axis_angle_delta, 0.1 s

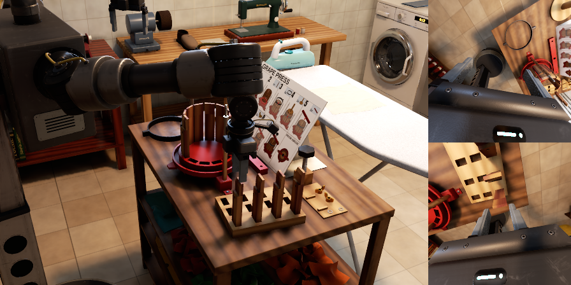R 437 -391 1002, 0 0 -100, -27 -96 0, 41. L 450 310 1219, 0 0 -100, 65 -76 0, 110. Base. Camera -183 -1204 1681, 48 72 -50, 84 -55 1

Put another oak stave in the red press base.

right position: 0.1 -0.1 -1.9; rotation: -0.47 0.61 0.64 0.3
left position: 0.0 0.0 0.0
base: 0.0 0.0 0.0
